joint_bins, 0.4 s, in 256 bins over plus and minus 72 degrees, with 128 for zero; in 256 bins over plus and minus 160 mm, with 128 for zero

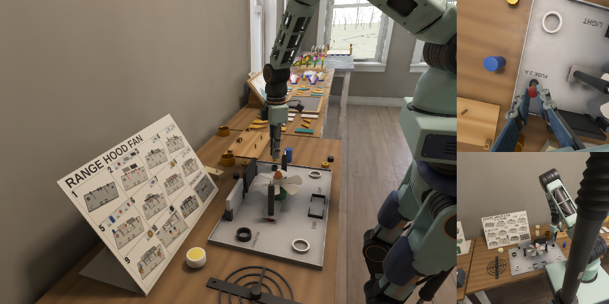R joints -18 49 -30 112 47 31 -75, 474 -54 82, 0 0 -100, -49 87 0, 16. Torso joints 441. Base. Camera 269 857 535, 35 -83 -44, -93 -37 -5

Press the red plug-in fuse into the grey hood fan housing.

129 130 130 127 130 126 127 15 129 128 128 128
